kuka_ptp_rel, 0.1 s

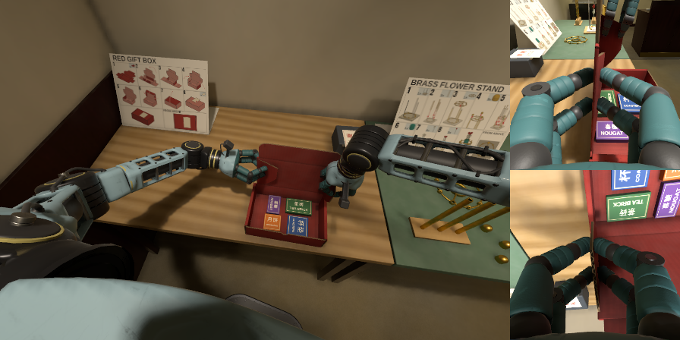R joints 91 28 -110 98 76 -65 -21, 494 -75 946, 20 2 -98, -11 99 0, 0, tips 19 -9 129, 19 4 127, -19 8 130, -19 -5 129. L joints 29 47 -54 73 152 -58 -24, 496 134 935, 20 -97 -13, -98 -20 -1, 1, tips 18 11 128, 19 -7 127, -19 -8 127, -19 8 127. Torso joints 784. Base. Head 20 54. Camera 123 26 1473, 54 20 -81, 34 -94 0

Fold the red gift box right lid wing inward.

R: PTP_REL {A1 0.32, A2 1.35, A3 -1.33, A4 3.99, A5 -4.86, A6 1.03, A7 5.04}
R: SET_thumb({thumb_x 0.1, thumb_y -1.0, thumb_z 0.5})
L: PTP_REL {A1 -2.42, A2 0.43, A3 2.24, A4 2.19, A5 -1.24, A6 1.00, A7 -2.52}
L: GRIP(0.1)
SET_torso({t1 -1.2})
